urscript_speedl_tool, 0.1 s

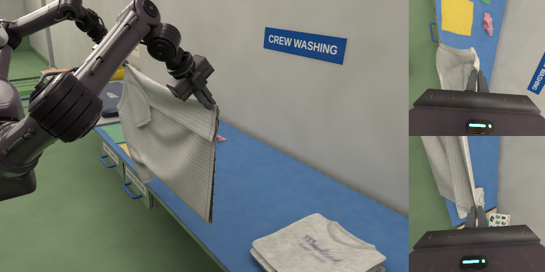R 19 279 878, 52 79 34, 66 -62 43, 5. L -314 279 1390, 51 79 34, 65 -62 43, 4. Base. Camera 1629, 1 39 92, 100 -2 0

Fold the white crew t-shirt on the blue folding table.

speedl(in_tool([0.003, -0.047, 0.070, 0.00, 0.00, 0.00]), a=5) # right
rq_move(239) # right
speedl(in_tool([-0.002, -0.056, 0.065, 0.00, 0.00, 0.00]), a=5) # left
rq_move(243) # left
set_base([0.000, 0.000, 0.00])
